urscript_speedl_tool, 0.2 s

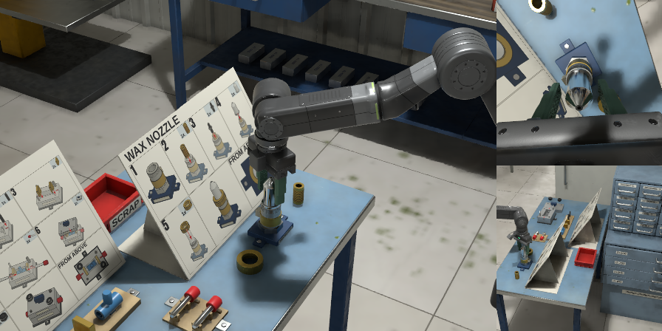R 41 970 1257, 0 100 0, 55 0 -83, 53. Base. Camera 1083, 0 58 81, 100 1 0

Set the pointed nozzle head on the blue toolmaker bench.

speedl(in_tool([0.002, -0.004, -0.001, 0.00, 0.00, 0.00]), a=5)
rq_move(225)
set_base([0.000, 0.000, 0.00])
